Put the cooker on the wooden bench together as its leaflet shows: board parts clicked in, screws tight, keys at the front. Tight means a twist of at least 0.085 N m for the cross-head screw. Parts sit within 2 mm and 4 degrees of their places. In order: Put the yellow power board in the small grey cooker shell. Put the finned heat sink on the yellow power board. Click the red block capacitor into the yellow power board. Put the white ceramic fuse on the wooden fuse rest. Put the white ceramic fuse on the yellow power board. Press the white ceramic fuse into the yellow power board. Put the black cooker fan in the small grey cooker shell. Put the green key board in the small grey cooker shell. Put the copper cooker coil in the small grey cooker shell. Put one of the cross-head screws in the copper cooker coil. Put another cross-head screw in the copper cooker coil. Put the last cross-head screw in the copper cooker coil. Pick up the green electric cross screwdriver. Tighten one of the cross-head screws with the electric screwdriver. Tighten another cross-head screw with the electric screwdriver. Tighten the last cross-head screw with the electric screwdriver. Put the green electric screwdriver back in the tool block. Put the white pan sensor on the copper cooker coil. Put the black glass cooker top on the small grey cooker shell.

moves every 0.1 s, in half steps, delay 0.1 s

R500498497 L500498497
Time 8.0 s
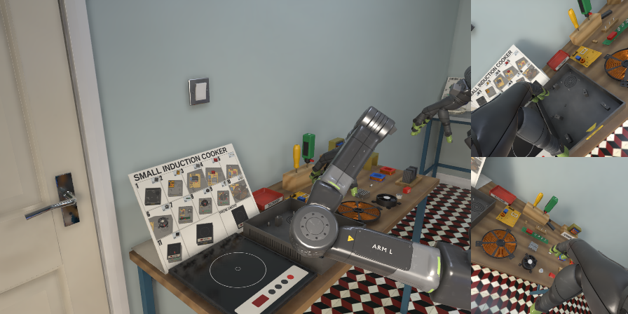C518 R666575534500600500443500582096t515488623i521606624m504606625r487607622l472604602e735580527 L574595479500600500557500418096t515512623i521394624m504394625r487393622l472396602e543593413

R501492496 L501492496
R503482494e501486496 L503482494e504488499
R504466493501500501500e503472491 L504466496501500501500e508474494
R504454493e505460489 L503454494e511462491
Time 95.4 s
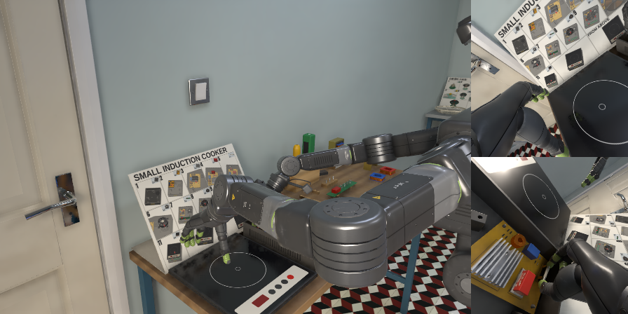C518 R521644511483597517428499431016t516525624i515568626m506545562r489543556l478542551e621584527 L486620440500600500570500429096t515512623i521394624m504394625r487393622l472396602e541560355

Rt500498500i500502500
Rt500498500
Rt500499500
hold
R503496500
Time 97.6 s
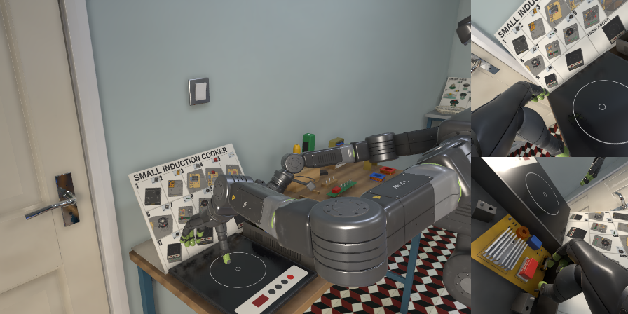C518 R525643516482597517428499431018t515523624i515570626m507543574r490540566l478539559e625585532 L486620440500600500570500429096t515512623i521394624m504394625r487393622l472396602e541560355

R504512499
hold
Ri501500501
R507506498
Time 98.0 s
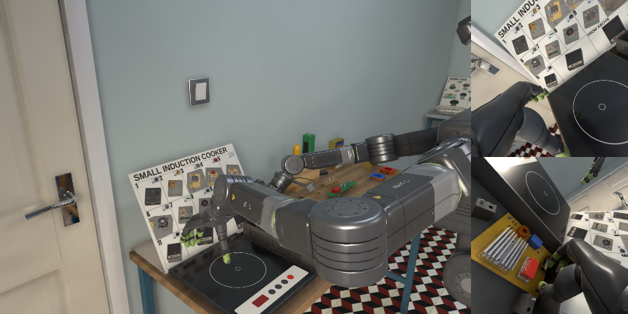C518 R525644516482597517428499431018t515523624i515570624m507543574r490540566l479539559e625585531 L486620440500600500570500429096t515512623i521394624m504394625r487393622l472396602e541560355

hold
hold
R504510499
R504512499
Ri501500501
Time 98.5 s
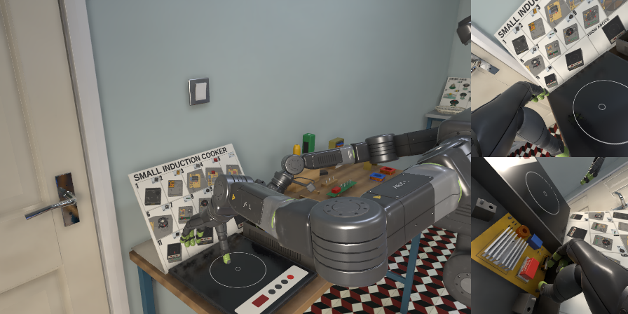C518 R524645516482597517427499431018t515523624i515570625m507543574r490540566l479539559e625585531 L486620440500600500570500429096t515512623i521394624m504394625r487393622l472396602e541560355

R506510497
R506510497
Ri501499500
hold
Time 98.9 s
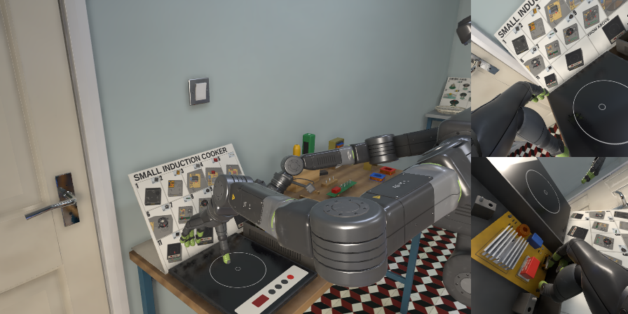C518 R524645516482597517427499431018t515524624i515571626m507543574r490540566l479539559e625586531 L486620440500600500570500429096t515512623i521394624m504394625r487393622l472396602e541560355

R507510498
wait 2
R507504498i502498500
R506498497t500501501i501495500
R506492497t500507500i501490500
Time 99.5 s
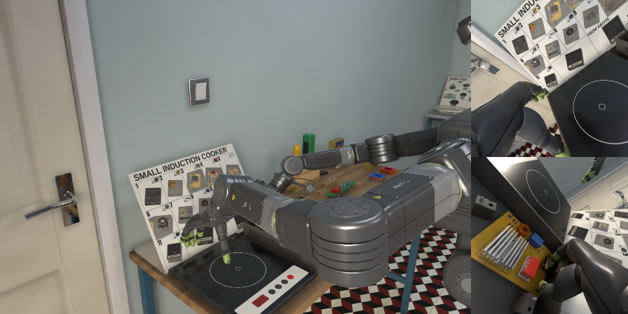C518 R524645516482597517427499431017t515524624i515570626m507543574r490540566l479539559e625585531 L486620440500600500570500429096t515512623i521394624m504394625r487393622l472396602e541560355

R506488497t500512500i501487500
R507490498t500505499i501493498
Rt501507498i502489497m500500498r500500498l500500499
Rt501508497i502486495m500500497r500500497l501500497
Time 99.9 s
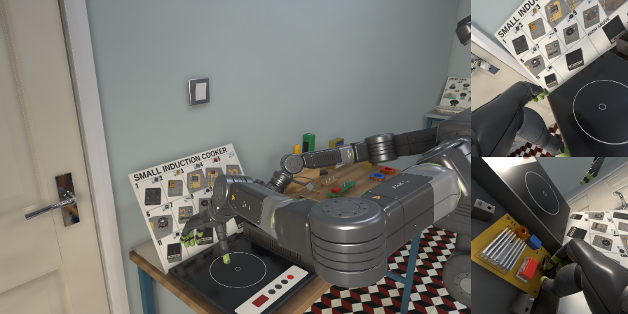C518 R524644516482597517428499431005t515533624i515564625m507543574r490540565l479539559e625585531 L486620440500600500570500429096t515512623i521394624m504394625r487393622l472396602e541560355

Rt500504499i501492498m500500497
R504500501t500502499i501494498m500500497r500500497l501500497
Rt500501500i501493498m500500497r500500497l500500498
Rt500502499m500500497l500500498
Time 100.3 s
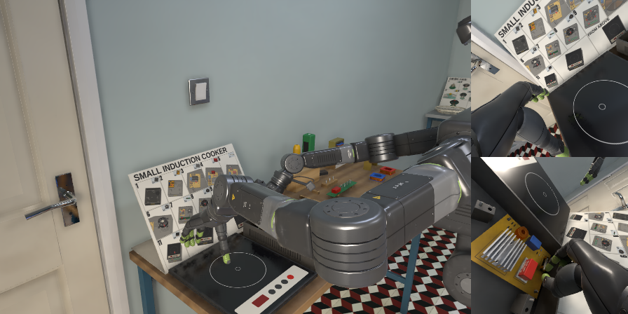C518 R524643516482597517428499431000t516538622i516560625m507543570r490540562l479539556e625585531 L486620440500600500570500429096t515512623i521394624m504394625r487393622l472396602e541560355

Rt500503499i501492497m500500497r500501497l500501498
Rm500500497l501501498
Rm500500497r500501497l500501498
Rm500500497l500501498
Rr500501498
Rm500501498l500501499
Rr500501499l500501499
R503498500i501492498r500501499
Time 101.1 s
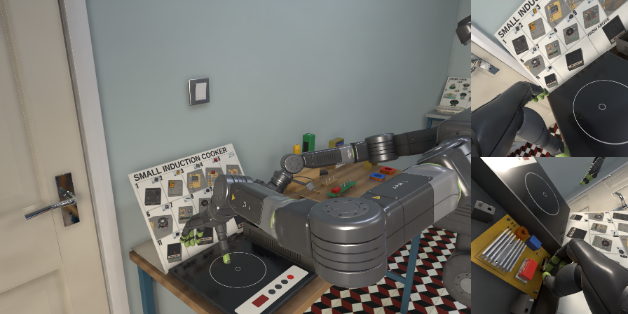C518 R524643515482597517428499431000t516541621i516559624m507544564r490541557l478541551e625585531 L486620440500600500570500429096t515512623i521394624m504394625r487393622l472396602e541560355

R498494493m500501499r499501499
R493494485r499501499
R490498479
R493502479t500502500i501495498r500501500
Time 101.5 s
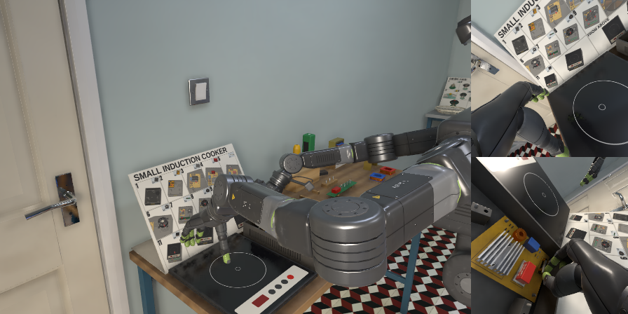C518 R523643514483597518427499431000t516541621i517553623m507545563r490542556l478542551e624584530 L486620440500600500570500429096t515512623i521394624m504394625r487393622l472396602e541560355

hold
hold
R504500493
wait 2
R504502493
